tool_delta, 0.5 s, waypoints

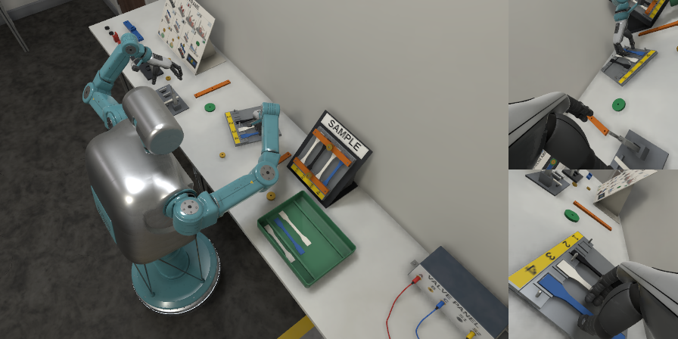R 18 1247 1043, 0 99 -11, -25 10 96, 24, tips 15 29 124, 21 64 125, 4 72 127. L -388 1109 1219, 0 100 0, -96 0 -28, 96, tips 15 12 123, 21 -106 124, 4 -106 125. Base. Camera 1281, 0 83 56, 100 0 0

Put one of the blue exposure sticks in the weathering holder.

R504543475491492497502t500499501i500501500m500501501 L500500501 B500500500
